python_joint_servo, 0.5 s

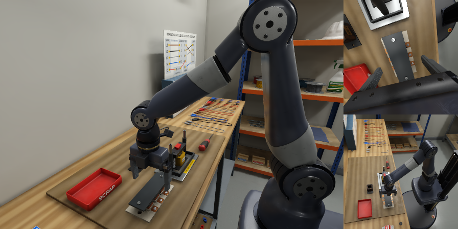R joints -12 27 97 0 56 -75, 451 87 88, 0 0 -100, -100 4 0, 110. Torso joints 480. Base. Camera 194 477 489, 39 -85 -36, -91 -42 -1
arm.servo_j([-0.218, 0.467, 1.691, -0.003, 0.983, -1.310])
arm.gripper.move(0.110)
torso.move(0.480)
base.move(0.000, 0.000, 0.000)

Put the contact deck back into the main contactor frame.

arm.servo_j([-0.218, 0.509, 1.711, 0.003, 0.920, -1.314])
